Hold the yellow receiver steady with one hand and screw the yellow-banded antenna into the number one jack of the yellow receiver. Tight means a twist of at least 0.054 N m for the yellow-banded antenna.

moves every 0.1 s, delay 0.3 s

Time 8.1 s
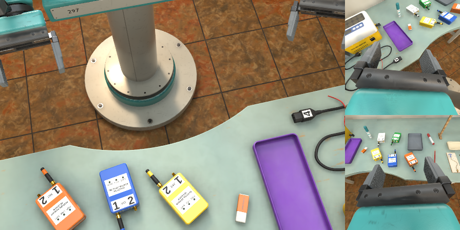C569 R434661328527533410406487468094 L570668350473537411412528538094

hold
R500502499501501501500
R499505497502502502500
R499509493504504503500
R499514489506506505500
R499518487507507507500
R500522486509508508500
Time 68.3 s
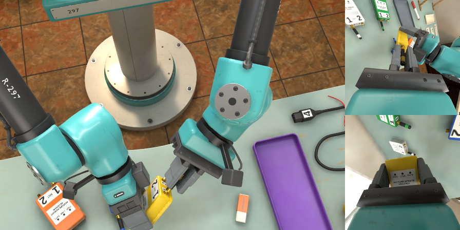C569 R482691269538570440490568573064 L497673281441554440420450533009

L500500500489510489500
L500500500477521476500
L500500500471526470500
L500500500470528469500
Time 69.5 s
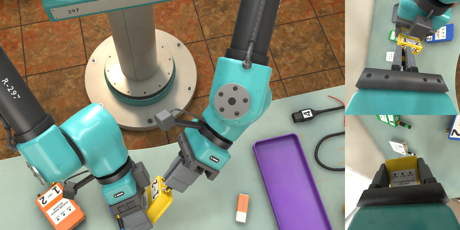C569 R482691269538570440490568573064 L497673281441554440490569572008

L500500499469528468500
L501500500470527468500
L500500500470528468500
L500500500469528468500
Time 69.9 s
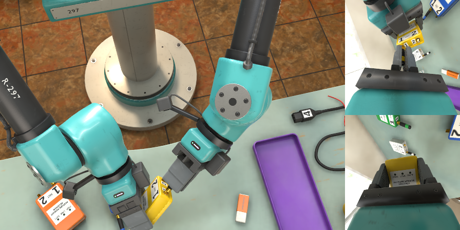C569 R482691268538570440490568573064 L497673281441554440543584533008

L500500500469528469500
L500500500470527469500
L500500499470527468500
L500500500469528468500
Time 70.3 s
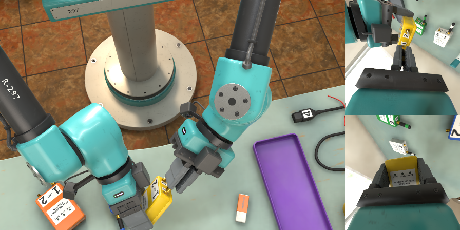C569 R482691269538570440490568573064 L497673281441554440580548464008

L500500500469528469500
L500500500470527469500
L500500500470527468500
L500500500469528468500
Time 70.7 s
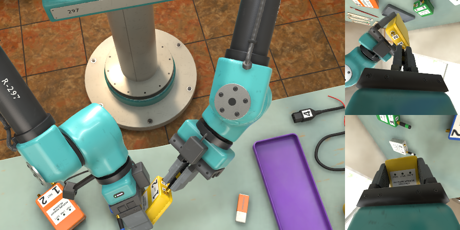C569 R482691269538570440490568573064 L497673281441554440562484424008

L500500499470528469500
L500500499480518480500
L500500500492507492500
hold
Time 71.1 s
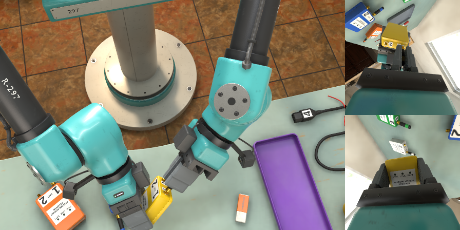C569 R482691268538570440490568573064 L497673281441554440507430429008

hold
L500500500500500500510
L500500500500500500509
hold
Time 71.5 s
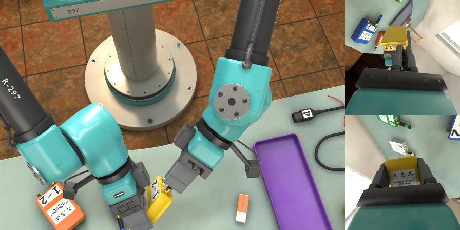C569 R482691268538570440490568573064 L497673281441554440490422438008

hold
L500500500505495505500
L500500500517484518500
L500500500526475528500
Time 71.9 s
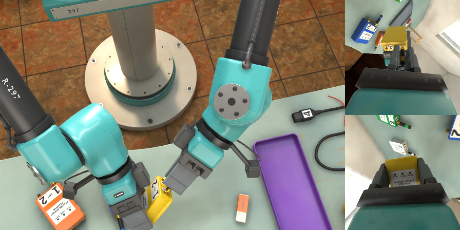C569 R482691269538570440490568573064 L497673281441554440490422438017

L501500500529473531500
L500499500530473531500
L500500500531472531500
L500500500531472532500
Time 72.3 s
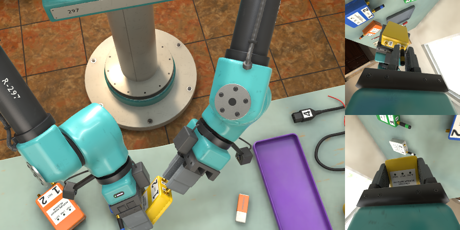C569 R482691269538570440490568573064 L497673281441554440523440424017

L500500500530472532500
L500500500530472531500
L500500500530472531500
L500500500530472531500
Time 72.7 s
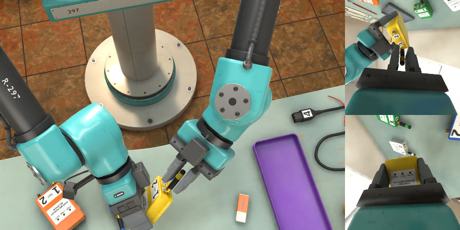C569 R482691269538570440490568573064 L497673281441554440574508434017

L500500500531472532500
L500500500531472532500
L500500500530472532500
L500500500530472532500
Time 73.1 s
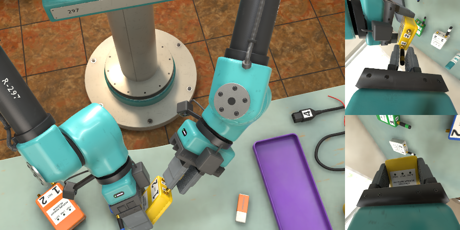C569 R482691269538570440490568573064 L497673281441554440575565485017

L500500500530472531500
L500500500530472531500
L500500500530473531500
L500500500530472532500
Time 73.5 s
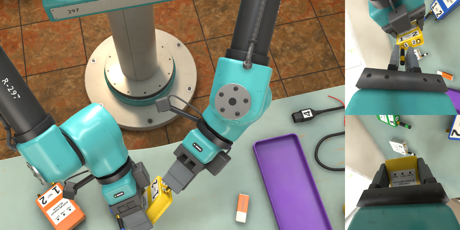C569 R482691269538570440490568573064 L497673281441554440530584546017

L500500500530472532500
L500500500531472532500
L500500500531472532500
L500500500530472531500
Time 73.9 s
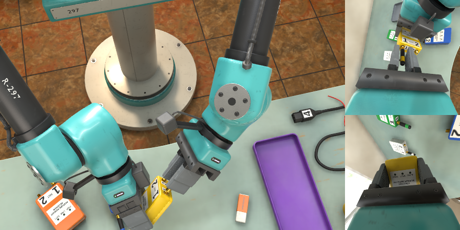C569 R482691269538570440490568573064 L497673281441554440468553579017

L500500500530472531500
L500500500531472532500
L500500500526476527500
L500500500513487514500
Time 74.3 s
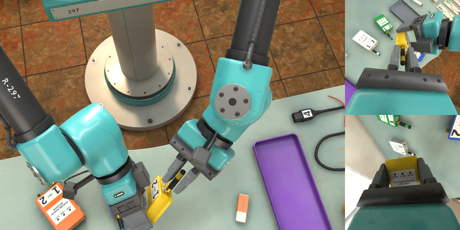C569 R482691269538570440490568573064 L497673281441554440425489565017

hold
hold
L500500500500500500483
hold
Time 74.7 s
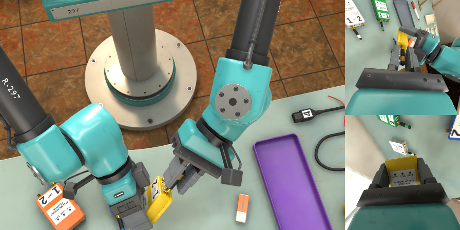C569 R482691269538570440490568573064 L497673281441554440420450533017

hold
hold
L500500500495505495500
L500500500483516482500
L500500500474525472500
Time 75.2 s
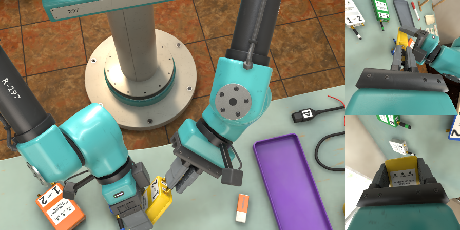C569 R482691268538570440490568573064 L497673281441554440420450533009

L500500500470528468500
L500500500470528469500
L500500500470528469500
L500500499469528468500
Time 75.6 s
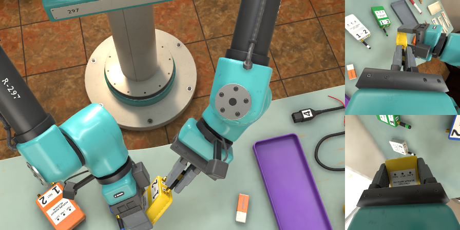C569 R482691269538570440490568573064 L497673281441554440422480559009

L500500500470527468500
L500500500470527469500
L500500500469528468500
L500500499470527469500
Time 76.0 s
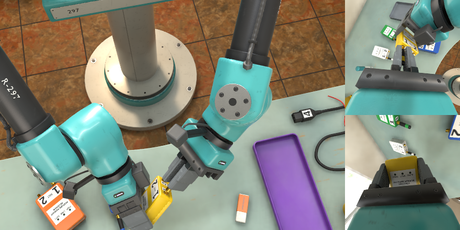C569 R482691269538570440490568573064 L497673281441554440460544580009

L500500499470527469500
L500500499469528468500
L500500500469528468500
L500500500469527468500
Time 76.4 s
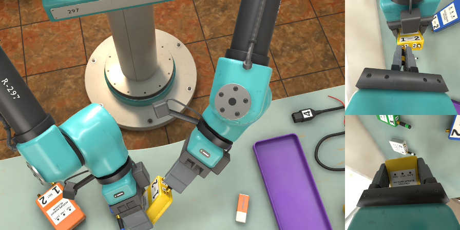C569 R482691269538570440490568573064 L497673281441554440521582553009

L500500500470527469500
L500500499470528469500
L500500499469528468500
L500500500469527469500
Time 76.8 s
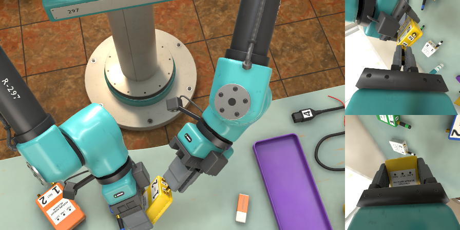C569 R482691269538570440490568573064 L497673281441554440570571494009

L500500500469527469500
L500500500469528468500
L500500500470528468500
L500500500470528469500
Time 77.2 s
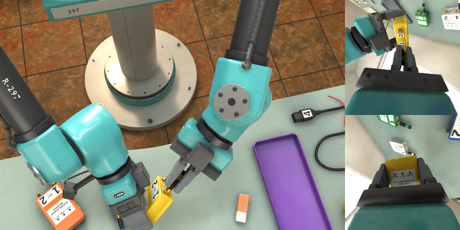C569 R482691268538570440490568573064 L497673281441554440578518439009

L500500500470528469500
L500500500469528469500
L500500500474524474500
L500500500486513485500
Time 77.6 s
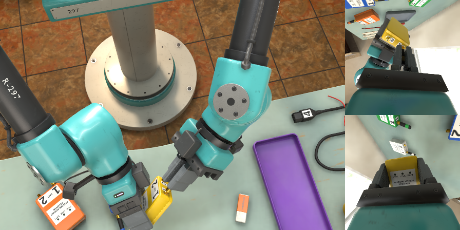C569 R482691268538570440490568573064 L497673281441554440538454420009

hold
hold
hold
L500500500500500500510
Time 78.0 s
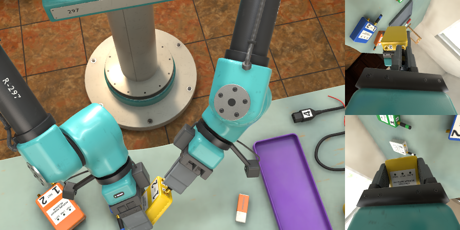C569 R482691268538570440490568573064 L497673281441554440491422438009

L500500500500500500509
hold
hold
L500500500505495506500
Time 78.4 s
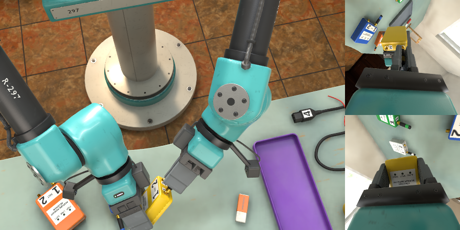C569 R482691268538570440490568573064 L497673281441554440490422438013

L500500500517484518500
L500500500527476528500
L500500500529473531500
L501500500530472531500
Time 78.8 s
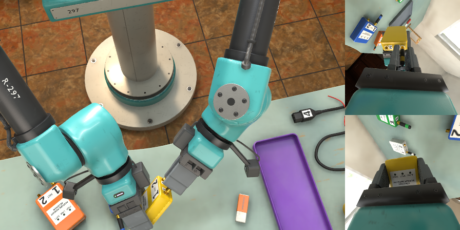C569 R482691269538570440490568573064 L497673281441554440495423436018

L500500500531472531500
L500500500531472532500
L500500500530472531500
L500500500530472531500
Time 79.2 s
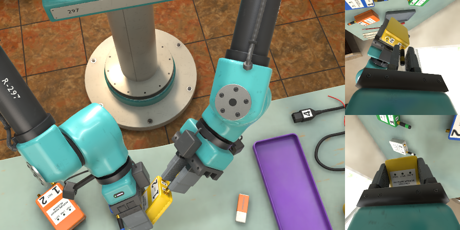C569 R482691269538570440490568573064 L497673281441554440550466420018

L500500500530472532500
L500500500531472532500
L500500500530472531500
L500500500530472531500
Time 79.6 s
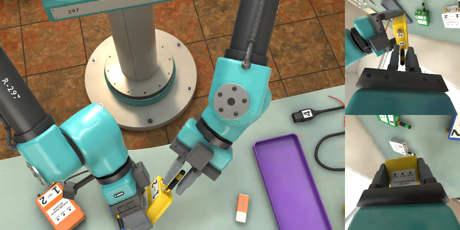C569 R482691269538570440490568573064 L497673281441554440580531450018

L500500500530472532500
L500500500530472532500
L500500500530472532500
L500500500531472532500
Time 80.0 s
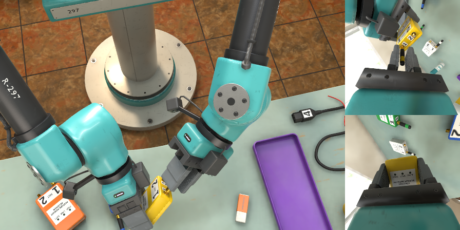C569 R482691269538570440490568573064 L497673281441554440562578509018

L500500500531473531500
L500500500530473531500
L500500500530472531500
L500500500530471532500
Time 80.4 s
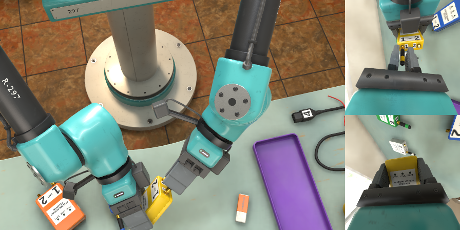C569 R482691269538570440490568573064 L497673281441554440506577563018

L500499500530471532500
L500500500530473531500
L500500500531472532500
L500500500531472532500
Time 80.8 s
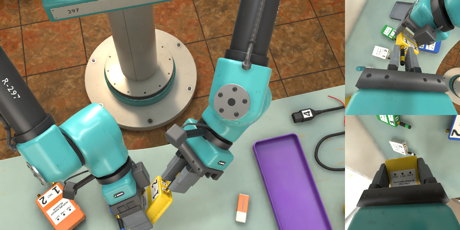C569 R482691269538570440490568573064 L497673281441554440447530579018

L500500500525477526500
L500500499514487514500
hold
L500500500
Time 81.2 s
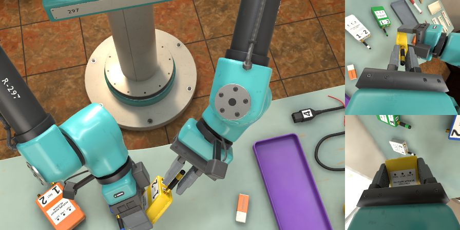C569 R482691269538570440490568573064 L497673281441554440420465548018

L500500500500500500483
hold
hold
hold
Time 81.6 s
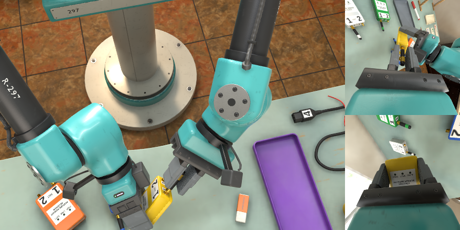C569 R482691269538570440490568573064 L497673281441554440420450534018

L500500500495505495500
L500500500483516482500
L500500500473524472500
L500500501470528469500
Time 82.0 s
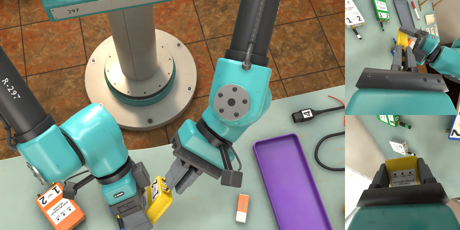C569 R482691269538570440490568573064 L497673280441554440420450533009

L500500500470528469500
L500500500470527469500
L501500500469528468500
L501500500469528468500
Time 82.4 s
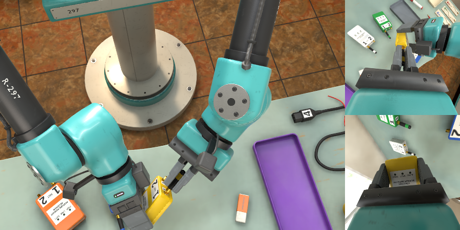C569 R482691269538570440490568573064 L497673281441554440427497569009

L501500500470528469500
L500500500470528468500
L500500500470527468500
L501500500469528468500
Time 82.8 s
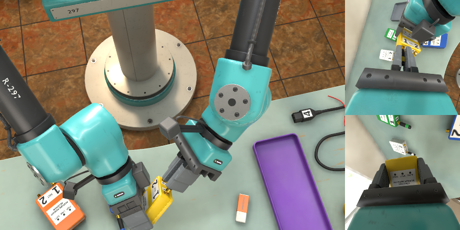C569 R482691268538570440490568573064 L497673281441554440474558577009

L501500500470528469500
L501500500470527468500
L500500500470527469500
L500500500469528468500
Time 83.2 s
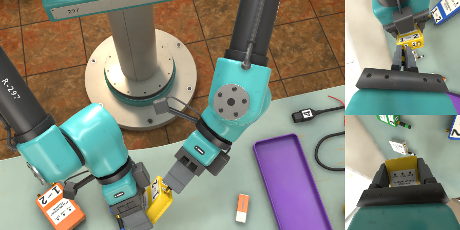C569 R482691268538570440490568573064 L497673281441554440529583547009

L501500499469528468500
L500499500469528468500
L500500500470527469500
L500500500470527469500
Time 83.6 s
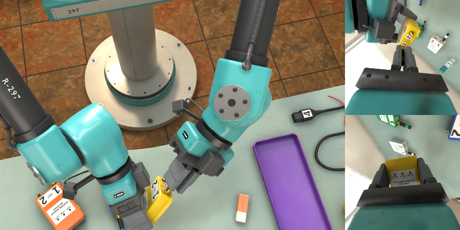C569 R482691268538570440490568573064 L497673281441554440577561479009

L500500499469528469500
L500499500470527469500
L500499500470527469500
R500500500 L500500500469528469500
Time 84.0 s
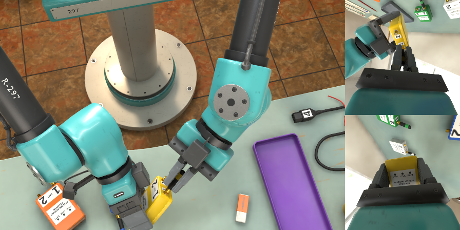C569 R482691268538570440490568573064 L497673281441554440571501430009

L500500499468529468500
L500500500474524473500
L500500500486513485500
hold
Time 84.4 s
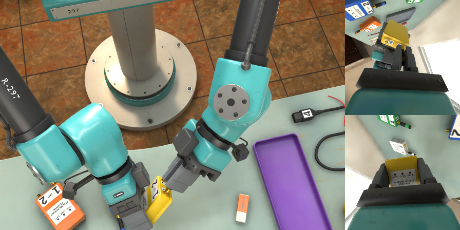C569 R482691268538570440490568573064 L497673281441554440531447421009

hold
L500500501500500500514
hold
L500500500
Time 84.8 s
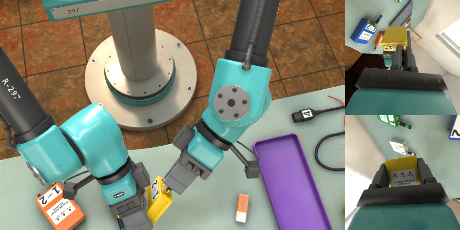C569 R482691268538570440490568573064 L497673280441554440491422438008

hold
L500500500500500500518
L502498502501499501500
L504496504502498502500
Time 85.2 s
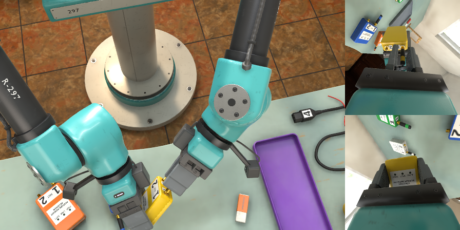C569 R482691268538570440490568573064 L497673281441554440491422438022

L507494507503497503500
L510492510505496505500
R501500500500499501500 L515489513506494506500
R502501501499497502500 L520487515506493506500
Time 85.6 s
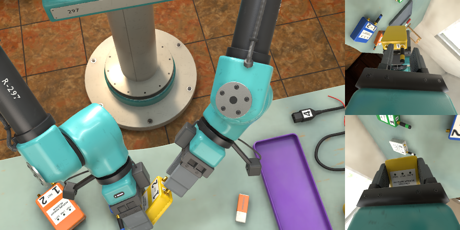C569 R482691268538570440490568573064 L498672281441554440493422437040

R503503501498495505500 L525489515505494505500
R504504501497492507500 L530491514503494504500
R506505501496490509500 L535493514502494502500
R507505501495488510500 L538494513501494501500
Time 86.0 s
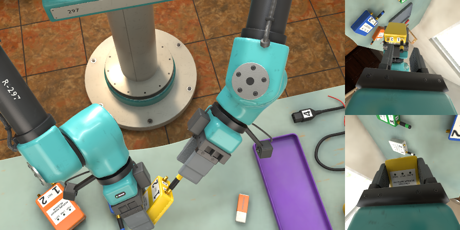C569 R483691268538570440488568572064 L503669286442554440503427432040

R509506501495487511500 L541495513501493501500
R507506501496487511500 L540495513501494500500
R507507502496487511500 L541495513500494500500
R507506502495487511500 L540494512500493500500
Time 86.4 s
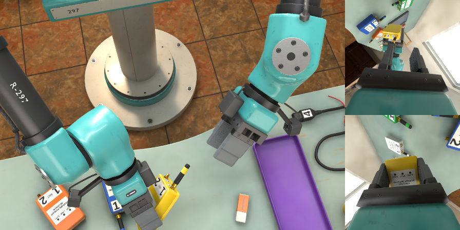C569 R485694269538572442467569564064 L520664293446554436514430430040

R508506502495487511500 L537495511500493500500
R508506502496487511500 L532496510500495500500
R508506502496486510500 L523497507500496500500
R508506502496486510500 L515498505
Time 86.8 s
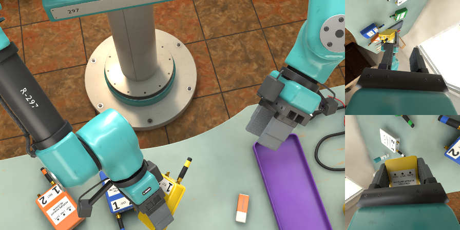C569 R489697270537575445444565551064 L537662298452554431522431431040

R507506502496486510500 L508499502500499499500
R508506503496486510500
R507506502496486510500
R508507503496486510500
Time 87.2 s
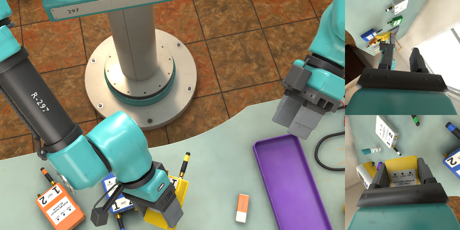C569 R492699270536577447427558535064 L548661301456554428526431433040

R507506503496486509500
R507506503496486509500
R508506503496486509500
R508506503496485509500
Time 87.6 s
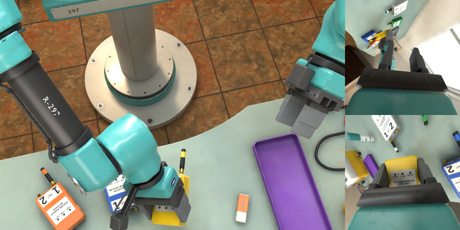C569 R496703271534580450412545511064 L549660302457554428526431433040

R508506503496485509500
R508506503497485509500
R508506504497485509500
R507506504496485508500
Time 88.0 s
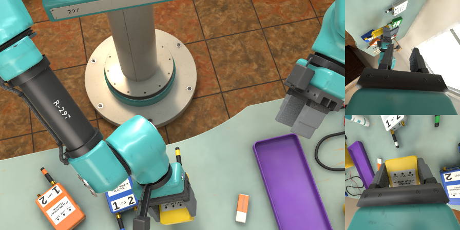C569 R499705273534581453406534491064 L549660302457554428526431433040

R508506504496485508500
R507506503497485508500
R507507504497485508500
R507508504497486507500
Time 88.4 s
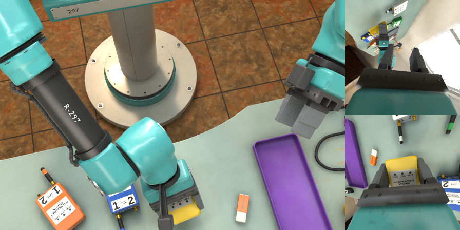C569 R502708274534584457408518464064 L549660302457554428526431433040

R507511503497488506500
R505514502498491505500
R503516502499494503500
R502517501499497501500
